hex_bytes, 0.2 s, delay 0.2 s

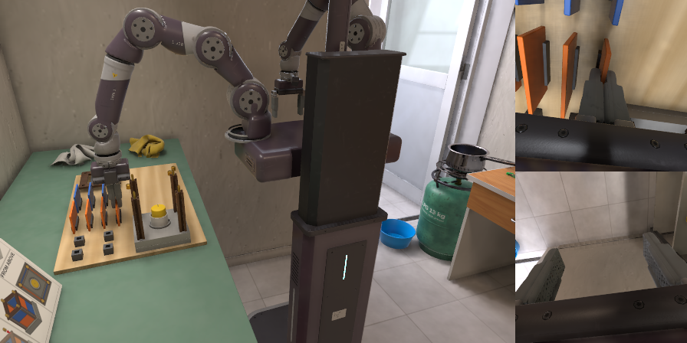R 115 349 1320, 0 100 0, -94 0 -34, 94. L -400 501 896, 0 100 0, 94 0 34, 5. Base. Camera 563, 0 41 91, 100 -1 0

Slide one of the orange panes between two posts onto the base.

8008008008008008000008017FE7D8800800800FF5800800800
